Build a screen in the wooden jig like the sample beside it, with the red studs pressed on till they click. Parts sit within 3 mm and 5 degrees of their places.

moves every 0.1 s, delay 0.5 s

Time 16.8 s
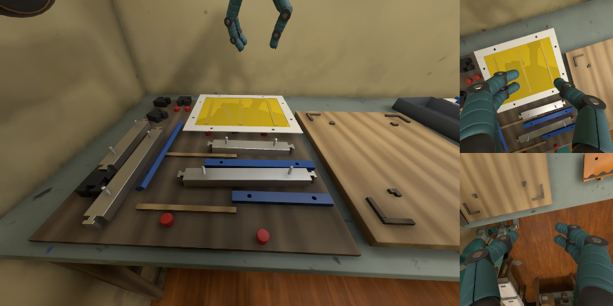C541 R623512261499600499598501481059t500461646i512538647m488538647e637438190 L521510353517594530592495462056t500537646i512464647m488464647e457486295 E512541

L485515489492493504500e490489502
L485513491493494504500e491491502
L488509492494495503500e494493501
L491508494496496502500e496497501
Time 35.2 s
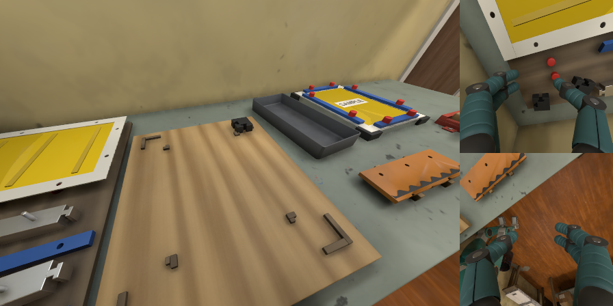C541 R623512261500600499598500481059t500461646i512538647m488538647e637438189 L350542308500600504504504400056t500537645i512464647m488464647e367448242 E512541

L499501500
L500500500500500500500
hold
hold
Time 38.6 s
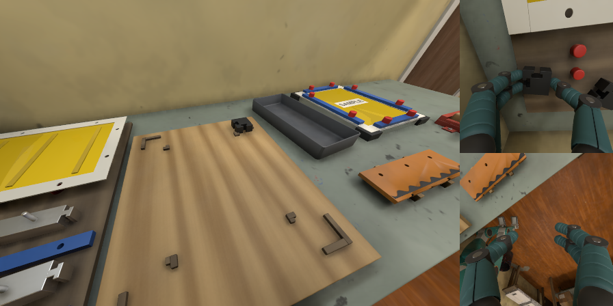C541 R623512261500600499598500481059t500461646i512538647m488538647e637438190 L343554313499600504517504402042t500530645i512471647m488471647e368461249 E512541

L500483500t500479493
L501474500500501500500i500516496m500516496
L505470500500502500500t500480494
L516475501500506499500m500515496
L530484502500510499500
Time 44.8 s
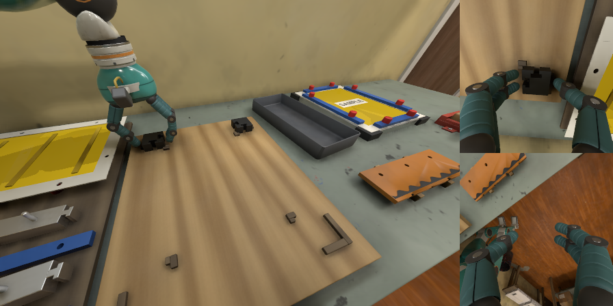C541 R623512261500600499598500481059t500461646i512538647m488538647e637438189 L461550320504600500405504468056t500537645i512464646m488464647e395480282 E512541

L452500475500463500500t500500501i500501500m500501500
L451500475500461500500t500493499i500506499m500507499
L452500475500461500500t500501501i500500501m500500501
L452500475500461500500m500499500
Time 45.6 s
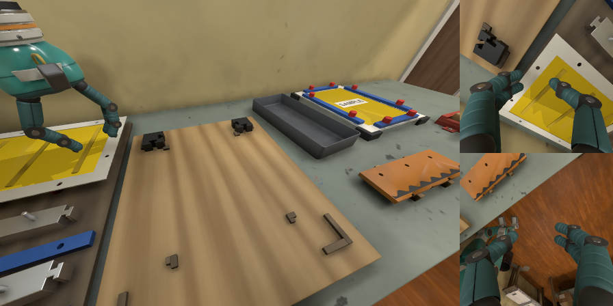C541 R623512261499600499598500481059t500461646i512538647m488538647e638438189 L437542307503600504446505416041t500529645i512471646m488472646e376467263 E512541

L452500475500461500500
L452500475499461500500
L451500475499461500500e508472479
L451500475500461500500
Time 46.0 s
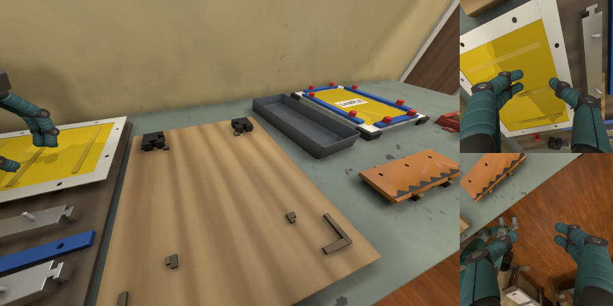C541 R623512261499600499598500481059t500461646i512538647m488538647e637438189 L416542296500600504501504400041t500529646i512471647m488471646e369451246 E512541

L452500475500461500500
L451500475499461500500
L451501475500461500500
L451501475500462501500
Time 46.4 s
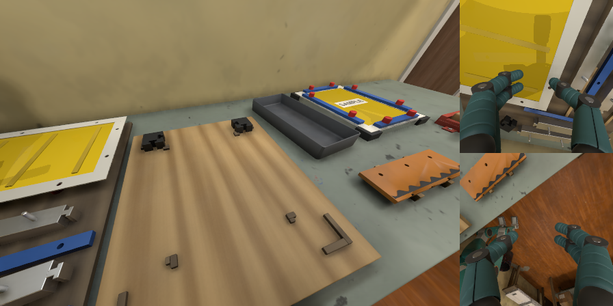C541 R623512261500600499598500481059t500461646i512538647m488538647e637438190 L396542285498600504556504417042t500529646i512471647m488471646e371433234 E512541

L453500476499464501500
L458500479499467500500
L466501483500473500500
L475502487500480500500
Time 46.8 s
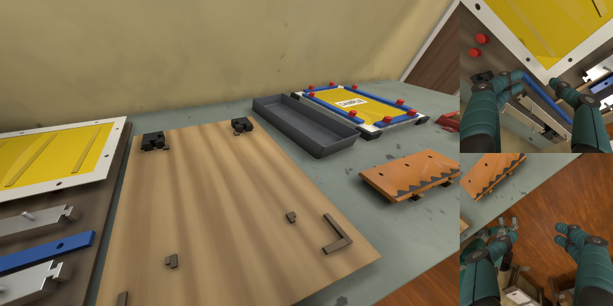C541 R623512261500600499598500481059t500461646i512538647m488538647e637438189 L375541274497600502592504462042t500529646i512471647m488471646e374424228 E512541

L486503492500488500500
L494503496500494500500
L498502499
hold
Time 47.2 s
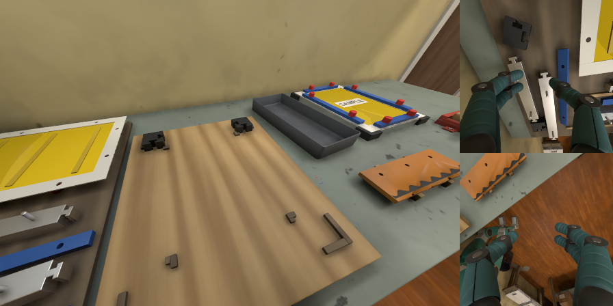C541 R623512261500600499598500481059t500461646i512538647m488538647e637438189 L355542264496600499599504515042t500529646i512471647m488471646e375422225 E512541

hold
L500507500
L501514501
L500518501
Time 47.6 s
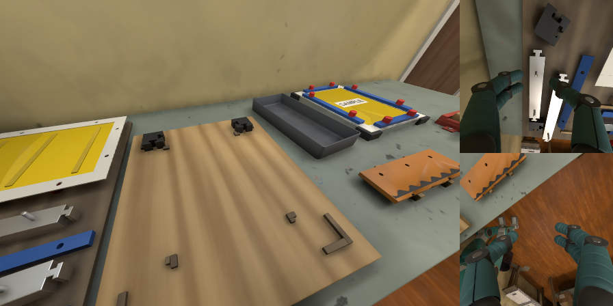C541 R623512261500600499598500481059t500461646i512538647m488538647e637438189 L347543260497600499593504535042t500529646i512471647m488471646e374423225 E512541

L500518501
L500516500
L500513499t500495500i500505500m500504501
L500508499t500488500i500512500m500511501
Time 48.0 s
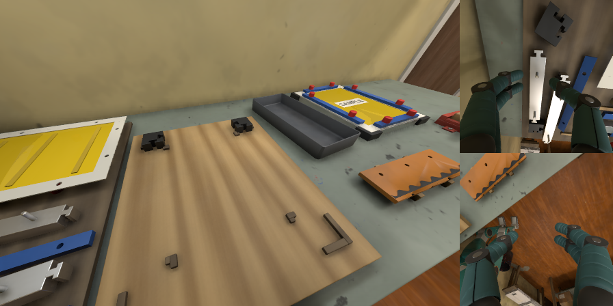C541 R623512261500600499598500481059t500461646i512538647m488538647e637438190 L347545260496600499593504535042t500529646i512471647m488471646e373424225 E512541

L500505500m500512500
Lt500495499i500504499m500504499
Lt500488495i500510497m500508497
Lt500479490i500516493m500514494
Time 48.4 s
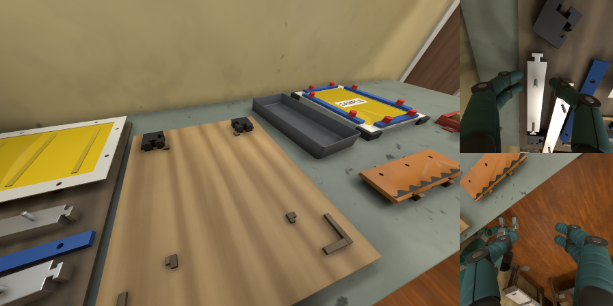C541 R623512261500600499598500481059t500461646i512538647m488538647e637438189 L347552260497600499593504535042t500529646i512471647m488471646e371429229 E512541

Lt500477490i500518493m500517494
Lt500476489i500520492m500518493
Lt500474487i500521491m500520492
Li500522491
hold
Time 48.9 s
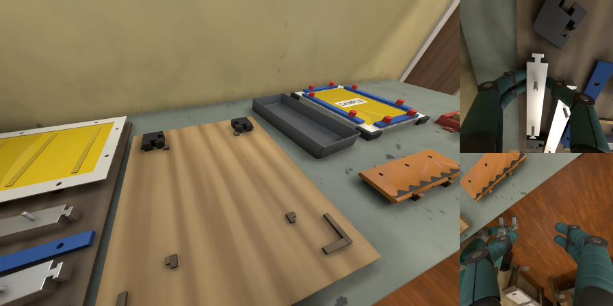C541 R623512261500600499598500481059t500461646i512538647m488538647e637438190 L347554260496600499593504535026t500521646i512478647m488478647e370431230 E512541

L500498500t500473487m500521492
L500492500i500523491
L502483501499501500500
L508475504499503500500
L516471507500505500500
L531477514500509500500
L545486521500513500500
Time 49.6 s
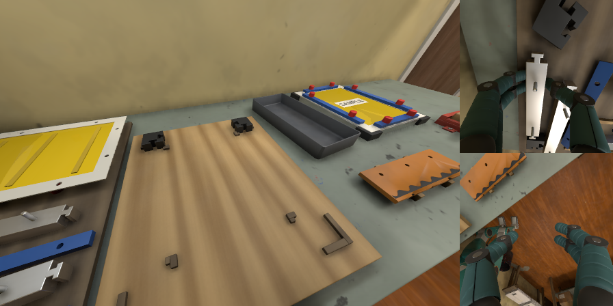C541 R623512261500600499598500481059t500461646i512538647m488538647e638438189 L347554260496600499593504535024t500520645i512479646m488479646e371431229 E512541

L554495525499516500500
L556499526499517500500
L558500527500517499500e493513510
L557499527500517499500
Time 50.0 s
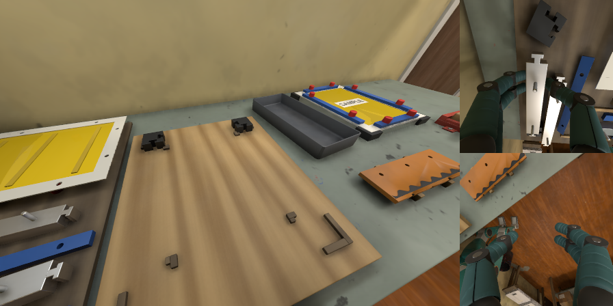C541 R623512261500600499598500481059t500461646i512538647m488538647e638438189 L351544262496600499595504532024t500520645i512479646m488479646e374424226 E512541

L558500527500517500500
L558501527500517500500
L557500527500517499500
L557499527500517499500
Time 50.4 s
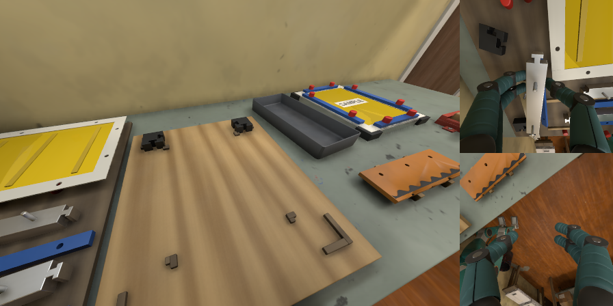C541 R623512261500600499598500481059t500461646i512538647m488538647e637438190 L372541272495600499599505510024t500520645i512479646m488479646e376422229 E512541

L557500526500517500500
L558500527500517500500e506560542
L558500527499517500500e517555548
L557499527499517500500
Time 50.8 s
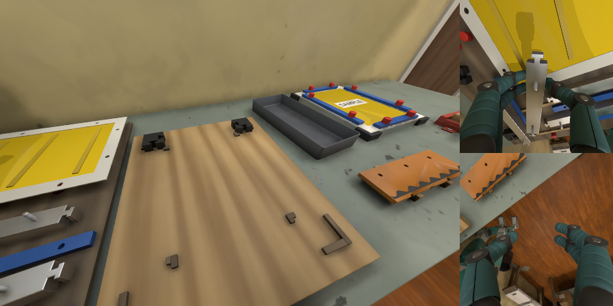C541 R623512261500600499598500481059t500461646i512538647m488538647e637439190 L397542283495600500599505485024t500520645i512479646m488479646e370434235 E512541

L557500526500517500500
L558499526501517500500
L558500525500517501500
L557500526500517500500
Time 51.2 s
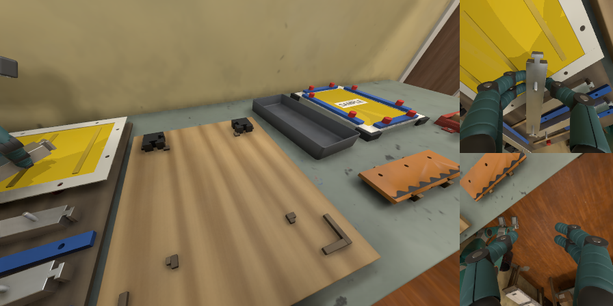C541 R623512261500600499598500481059t500461646i512538647m488538647e638439190 L421542295496600502592504460024t500520645i512479646m488479646e369458250 E512541

L557500527500517500500
L557500526500517500500
L558500526500517500500
L557500526500517500500e556500525
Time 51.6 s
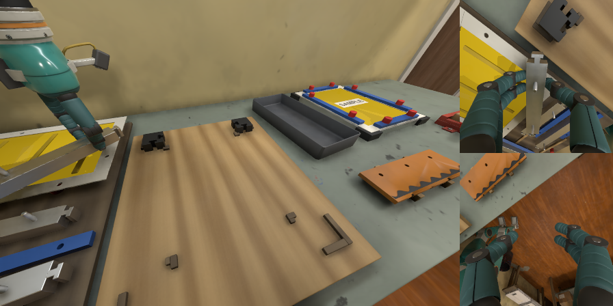C541 R623512261500600499598500481059t500461646i512538647m488538647e637438189 L446541307496600502579504439024t500520645i512479646m488479646e383477270 E512541

L553499524500516500500
L547499522501515500500
L536500517501511500500
L525500512500507500500
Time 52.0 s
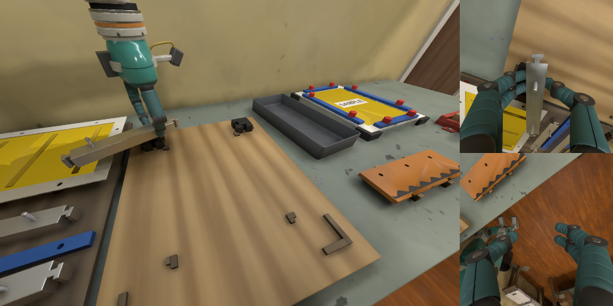C541 R623512261500600499598500481059t500461646i512538647m488538647e637438189 L470541318497600503561504421024t500520645i512479646m488479646e404484287 E512541

L514502507500504500500
L506504502
L502505500
L500506500
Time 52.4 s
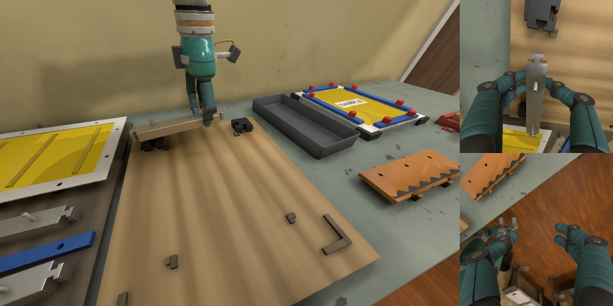C541 R623512261500600499598500481059t500461646i512538647m488538647e637438189 L493541329497600503540504408024t500520645i512479646m488479646e428484295 E512541

L499505500
hold
hold
L500500500
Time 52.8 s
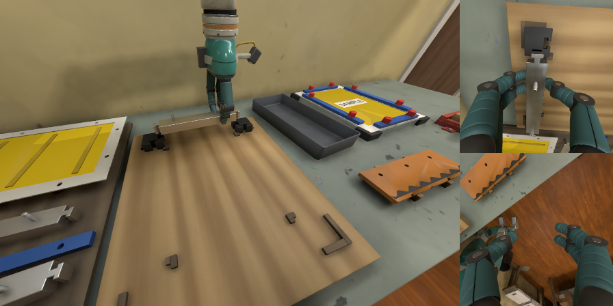C541 R623512261500600499598500481059t500461646i512538647m488538647e637438190 L501542332497600503533504406024t500520645i512479646m488479646e436484297 E512541

hold
hold
hold
L500501500500500502500
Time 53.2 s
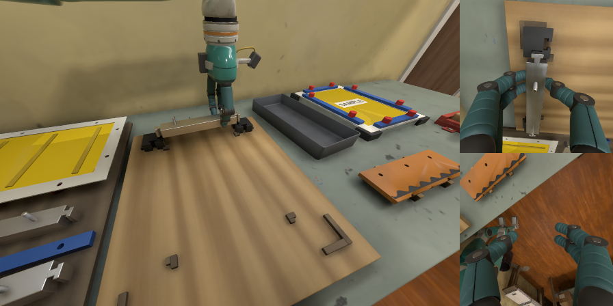C541 R623512261500600499598500481059t500461646i512538647m488538647e637438190 L501544332497600504533504406024t500520645i512479646m488479646e436485297 E512541

L500502500499500503500
L501503499499500503500
L501503499
L500502501
hold
L499500501500499500500
L500501501
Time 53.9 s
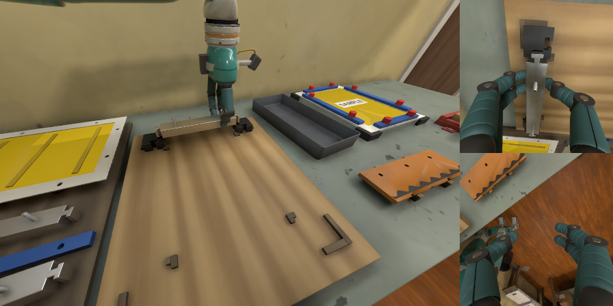C541 R623512261500600499598500481059t500461646i512538647m488538647e637438189 L500545332495600503533505406024t500520645i512479646m488479646e437485297 E512541

L500501501500499500500
L500501501
L500501500
L500501499500500499500
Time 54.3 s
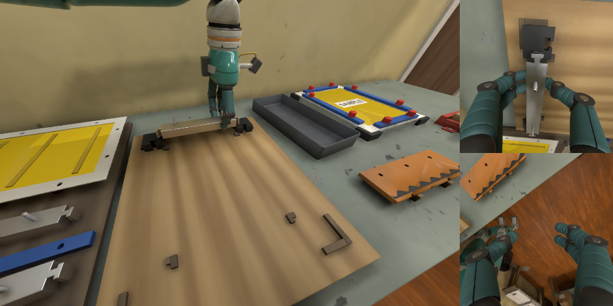C541 R623512261500600499598500481059t500461646i512538647m488538647e637438190 L501546333494600503533505406024t500520645i512479646m488479646e438485297 E512541

L500501499500501499500
L500501500
L500501500500501500500
L500501500500501500500
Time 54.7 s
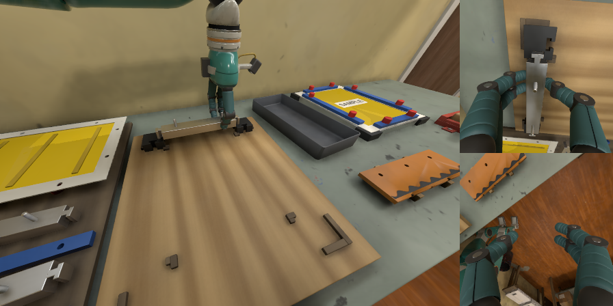C541 R623512261500600499598500481059t500461646i512538647m488538647e637438190 L501547333494600503535505406024t500520645i512479646m488479646e438486297 E512541

L500500501500501500500
L500501501500501500500
L500502500
L500503500500500499500
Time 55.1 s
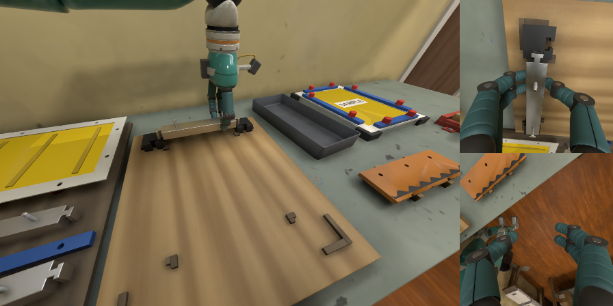C541 R623512261500600499598500481059t500461646i512538647m488538647e637438189 L501547333495600503534504406024t500520645i512479646m488479646e438486296 E512541

L500504500
L500504500
L500504499501500500500
L500504499
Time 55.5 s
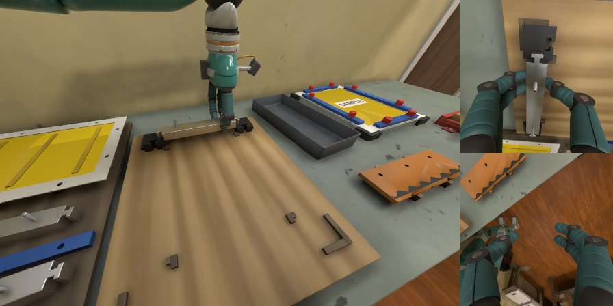C541 R623512261500600499598500481059t500461646i512538647m488538647e637438190 L501548333495600503532504405024t500520645i512479646m488479646e438486296 E512541

L500504499
L500503500
hold
hold
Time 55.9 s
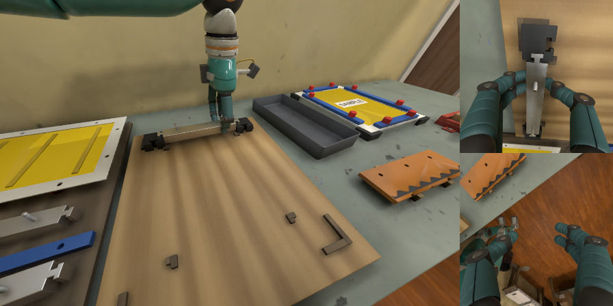C541 R623512261500600499598500481059t500461646i512538647m488538647e637438190 L501549333497600503533504406024t500520645i512479646m488479646e437487296 E512541

L500500499
hold
Lt500480491i500518493m500516494
L500500500t500493498i500506499m500506499
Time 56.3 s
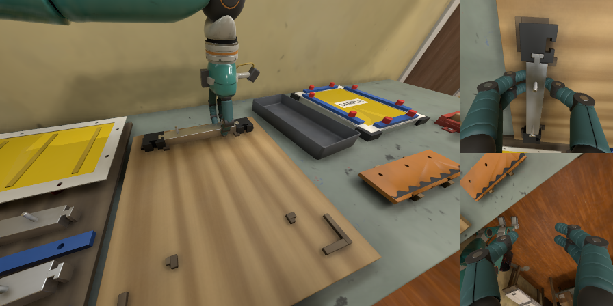C541 R623512261500600499598500481059t500461646i512538647m488538647e637438190 L501551333497600504533505406024t500520645i512479646m488479646e437488296 E512541

Lt500501500i500499500m500499500
Lt500502500i500498500m500498500
L500501500t500503500i500497500m500497500
Lt500503500i500496500m500496500
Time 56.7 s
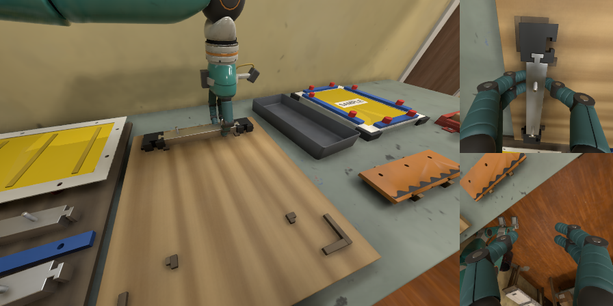C541 R623512261500600499598500481059t500461646i512538647m488538647e637438189 L501551333497600504532505406024t500520645i512479646m488479646e437489296 E512541

Lt500507500i500494500m500494500
Li500496500m500496500
hold
L500498500i500499500
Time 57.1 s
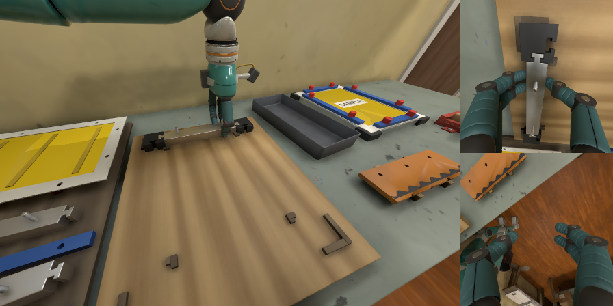C541 R623512261500600499598500481059t500461646i512538647m488538647e637438190 L501551333497600504533505406029t500522645i512477647m488477647e437489296 E512541

L500491500
L497483499t500505500i500495500m500495500
L487475496500497500500t500507500i500493500m500493500
L475473492500495500500e471486500
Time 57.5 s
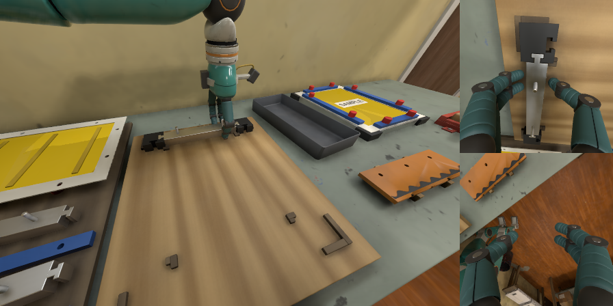C541 R623512261500600499598500481059t500461646i512538647m488538647e637438190 L501552333497600504533505406040t500529645i512472647m488472647e437489296 E512541

L459480488500492500500i500496500m500496500e456489495
L447490484500489500500e446494487
L440496481499488499500
L439498480499488499500
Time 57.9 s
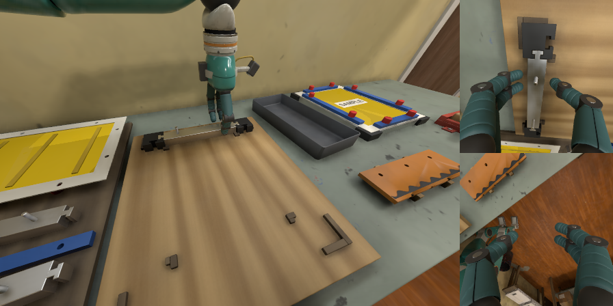C541 R623512261500600499598500481059t500461646i512538647m488538647e637438190 L499547332497600504533505406046t500532645i512469647m488469647e436487296 E512541

L439501480499488500500
L440500481500488500500
L439500480500487500500
L439500480499487500500
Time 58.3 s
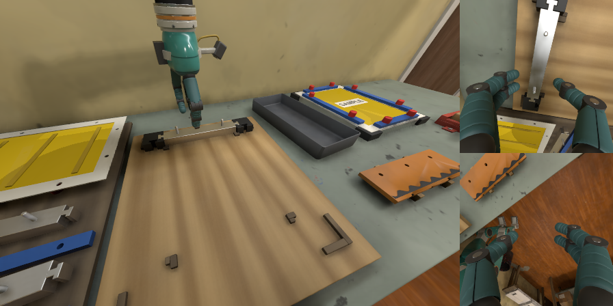C541 R623512261499600499598500481059t500461646i512538647m488538647e637439189 L481539326496600504545505411055t500536645i512465647m488465647e419483294 E512541

L439500480499488500500e458472459
L440500481500488500500e464467458
L440500481500488500500e469463456
L439501480499488500500
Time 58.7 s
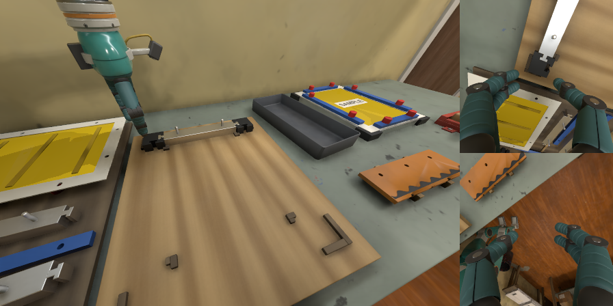C541 R623512261499600499598500481059t500461646i512538647m488538647e637438189 L455539318497600503561505421055t500536645i512464647m488464647e394480281 E512541

L439500480500488500500
L439500481500488500500
L439500481500488500500
L439500481500487500500
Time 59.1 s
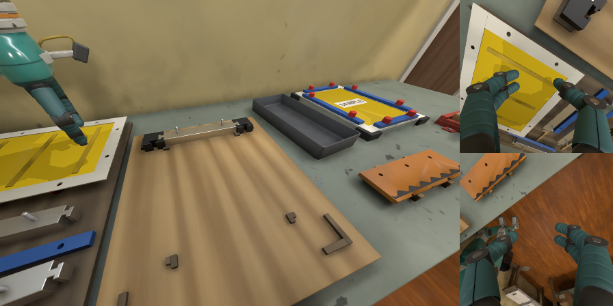C541 R623512261499600499598500481059t500461646i512538647m488538647e637438189 L429539309496600503574504433055t500536645i512464647m488464647e376469263 E512541

L439499480500487500500
L439500480500488500500
L439500481500488500500
L439500481500488500500
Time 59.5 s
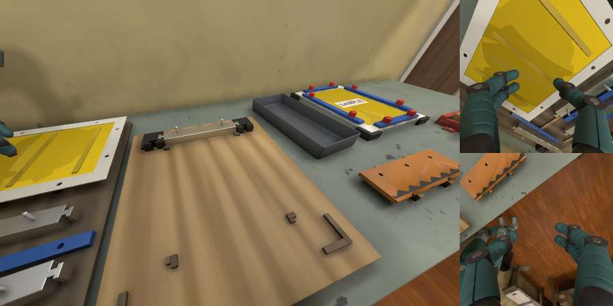C541 R623512261500600499598500481059t500461646i512538647m488538647e637438190 L402539300496600502585504447055t500536645i512464647m488464647e368450245 E512541

L442502481500488500500
L447506482500489500500
L456511486500491500500
L467514489500494500500
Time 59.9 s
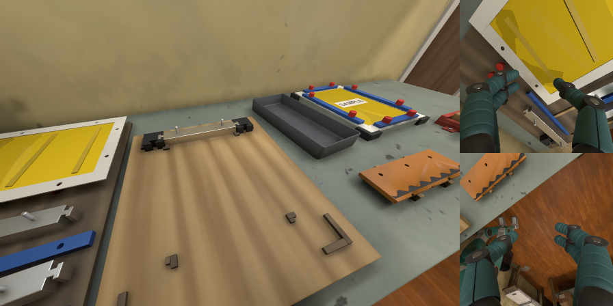C541 R623512261500600499598500481059t500461646i512538647m488538647e637438190 L376539292496600501593504464055t500536645i512464647m488464647e371433235 E512541

L481513494500496501500
L491510497
hold
hold
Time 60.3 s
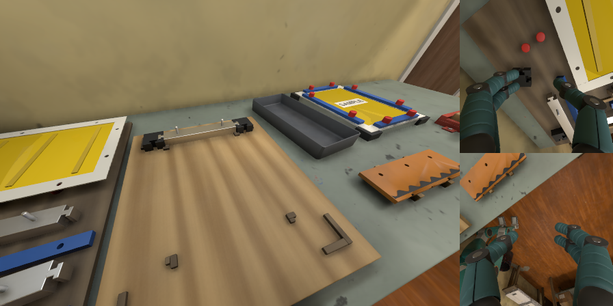C541 R623512261500600499598500481059t500461646i512538647m488538647e637438190 L352540284497600501598503481055t500536645i512464647m488464647e372430233 E512541

L500500500500500500500
hold
hold
L500505500
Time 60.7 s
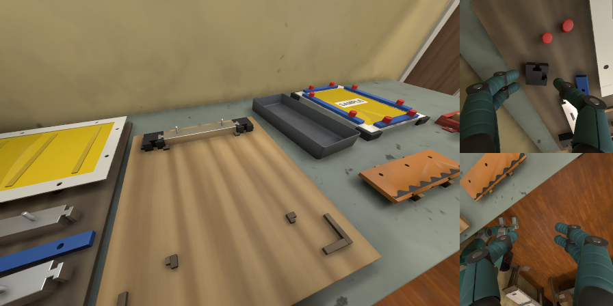C541 R623512261500600499598500481059t500461646i512538647m488538647e637438189 L345545281496600500599504485055t500536645i512464647m488464647e370434234 E512541

L500510500
L500513500
L500513500
L501511500
L500509500t500496500i500504500m500504500
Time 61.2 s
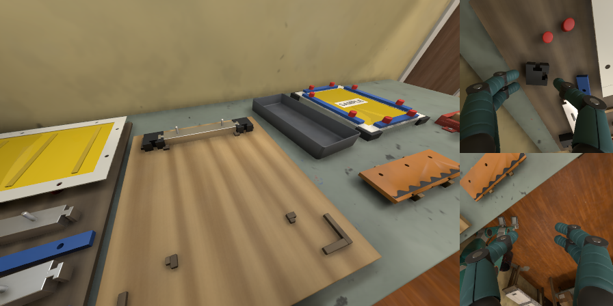C541 R623512261500600499598500481059t500461646i512538647m488538647e637438189 L345546281496600500599504485055t500536645i512464647m488464647e370434234 E512541

L500506500t500493500i500507500m500507500
L500504500t500492499i500506499m500506499
Lt500498500i500503500m500503500
Lt500496500i500505500m500505500
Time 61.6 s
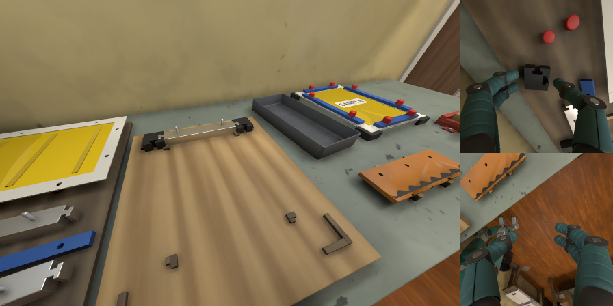C541 R623512261500600499598500481059t500461646i512538647m488538647e637438189 L345550281496600500599504485055t500536645i512464647m488464647e369437235 E512541

hold
Lt500494499i500505499m500505499
Lt500483495i500513497m500512497
Lt500473490i500520494m500519494
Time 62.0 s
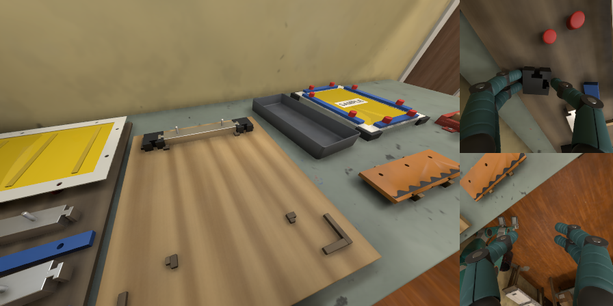C541 R623512261500600499598500481059t500461646i512538647m488538647e637438189 L345553281496600500599504485044t500531645i512470647m488470647e368440236 E512541

Lt500477492i500518495m500517495
Lm500518495
L500498500t500483495i500515496m500514496
L500492500t500488497i500511498m500510498
